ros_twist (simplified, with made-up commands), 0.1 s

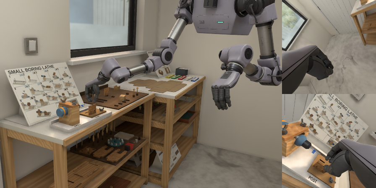R 611 -305 107, 2 -3 -100, 46 -89 3, 14, tips 15 33 124, 22 61 125, 5 61 125, -11 40 66, -27 38 59. L 345 322 213, -3 16 -99, -100 5 4, 0, tips 14 -41 123, 21 -51 125, 5 -50 125, -11 -51 122, -29 -52 109. Base. Camera 1154 927 493, -55 -79 -25, -83 56 4

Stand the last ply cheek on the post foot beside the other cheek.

right_twist: {linear: {x: -0.069, y: -0.086, z: 0.020}, angular: {x: 0.00, y: 0.00, z: 0.00}}
right_gripper: {position: 0.016}
right_thumb: {thumb_x: -0.001, thumb_y: -0.017, thumb_z: 0.000}
right_index: {index_x: 0.002, index_y: 0.019, index_z: 0.000}
right_middle: {middle_x: 0.000, middle_y: 0.019, middle_z: 0.000}
right_ring: {ring_x: 0.000, ring_y: 0.000, ring_z: 0.000}
right_little: {little_x: 0.000, little_y: 0.000, little_z: 0.000}
left_twist: {linear: {x: 0.000, y: 0.000, z: 0.000}, angular: {x: 0.00, y: 0.00, z: 0.00}}
left_gripper: {position: 0.000}
left_thumb: {thumb_x: 0.000, thumb_y: 0.000, thumb_z: 0.000}
left_index: {index_x: 0.000, index_y: 0.000, index_z: 0.000}
left_middle: {middle_x: 0.000, middle_y: 0.000, middle_z: 0.000}
left_ring: {ring_x: 0.000, ring_y: 0.000, ring_z: 0.000}
left_little: {little_x: 0.000, little_y: 0.000, little_z: 0.000}
cmd_vel: {linear: {x: 0.000, y: 0.000}, angular: {z: 0.00}}
